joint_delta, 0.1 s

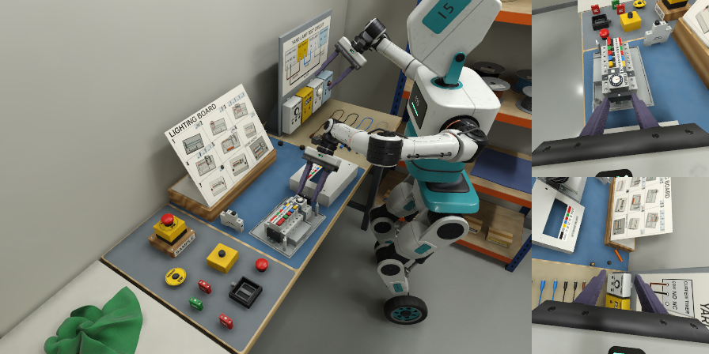R joints 108 49 -67 123 -98 96 5, 477 -167 318, 66 12 -74, 71 -43 56, 66. L joints 103 29 -115 103 -111 96 133, 521 253 65, 32 53 -78, 86 -52 0, 51. Torso joints 337. Base. Camera 545 1174 926, 10 -76 -65, -99 -12 -2

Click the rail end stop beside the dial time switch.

R500499500500500500500500 L487512493485487478484490 B500500500
